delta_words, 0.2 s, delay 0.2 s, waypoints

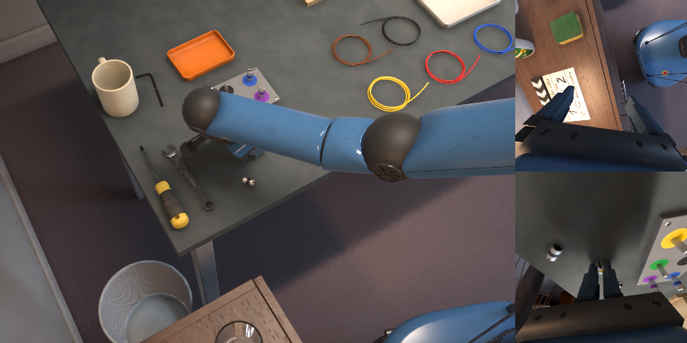R 15 967 587, 39 89 24, -52 0 85, 13. L 259 839 -37, -22 97 4, 97 22 9, 94. Camera 989, 2 88 48, 100 -2 0

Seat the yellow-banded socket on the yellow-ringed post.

R left 4 up 16 away 5 tipnear 1 cw 4 tipleft 9 close 13 L right 0 tipright 1
